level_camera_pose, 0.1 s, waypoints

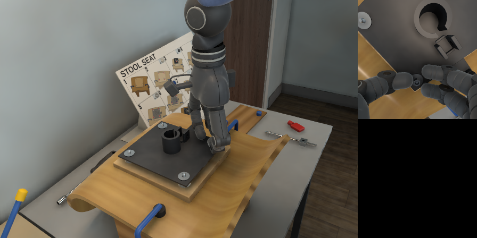R 41 392 518, 1 100 0, -24 0 97, 11, tips 0 -18 159, 15 15 160, -15 16 160. Base. Camera 625, -4 54 84, 100 7 0
R510598379501600500476500597011t500500500i500500500m500500500 B500500500

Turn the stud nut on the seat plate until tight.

R510598379501600500477500597001t500506500i500492500m500494500
